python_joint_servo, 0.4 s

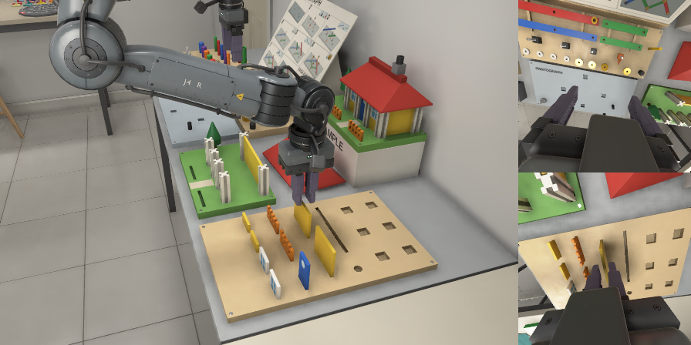R joints -20 2 7 95 -18 -76 -79, 295 -286 80, 0 0 -100, 100 0 0, 17. L joints -22 -1 5 117 6 -94 -11, 300 280 196, 0 0 -100, 0 -100 0, 94. Torso joints 686. Base. Camera 2 -941 611, 24 80 -55, 95 -30 -1
right.servo_j([-0.341, 0.039, 0.127, 1.664, -0.310, -1.319, -1.380])
right.gripper.move(0.017)
left.servo_j([-0.391, -0.026, 0.083, 2.036, 0.109, -1.644, -0.195])
left.gripper.move(0.094)
torso.move(0.686)
base.move(0.000, 0.000, 0.000)

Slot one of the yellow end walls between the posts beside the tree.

right.servo_j([-0.317, 0.049, 0.100, 1.567, -0.241, -1.249, -1.421])
left.servo_j([-0.391, -0.026, 0.083, 2.035, 0.109, -1.643, -0.196])
